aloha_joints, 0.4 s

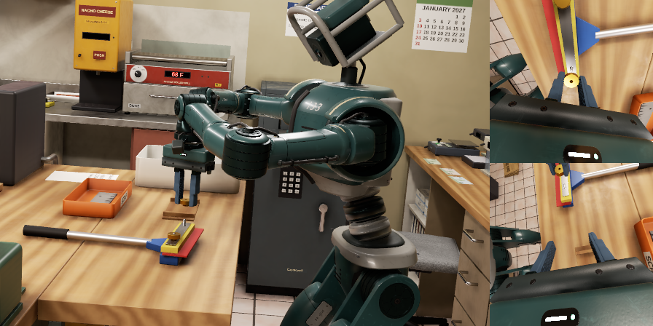R joints 81 67 -77 129 -74 57 -23, 371 -119 137, 11 65 -75, 99 -16 0, 64. L joints 86 31 -79 110 -90 99 133, 405 89 103, 0 0 -100, 82 -57 0, 26. Torso joints 384. Base. Camera 565 1830 518, -16 -97 -18, -99 15 7
[1.503, 0.550, -1.386, 1.916, -1.575, 1.734, 2.320, 0.24, 1.415, 1.170, -1.341, 2.245, -1.298, 1.001, -0.401, 0.58, 0.384, 0.000, 0.000, 0.000]

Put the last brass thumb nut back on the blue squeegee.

[1.456, 0.556, -1.418, 1.918, -1.631, 1.694, 2.373, 0.15, 1.415, 1.171, -1.341, 2.246, -1.298, 1.001, -0.401, 0.58, 0.384, 0.000, 0.000, 0.000]
